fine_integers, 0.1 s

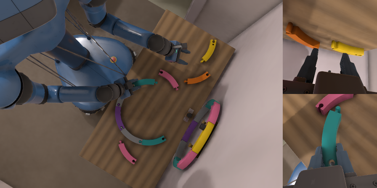R 364 72 61, 33 58 -75, 87 -49 0, 28. L 478 325 83, 65 29 -70, -41 91 0, 47. Base. Camera 461 -7 1462, -3 4 -100, 79 61 0
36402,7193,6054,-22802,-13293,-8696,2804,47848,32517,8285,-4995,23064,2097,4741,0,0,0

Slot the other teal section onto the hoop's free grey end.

36161,7090,5574,-22682,-13437,-8654,0,47856,32528,8273,-4996,23065,2098,4741,-3,16,2
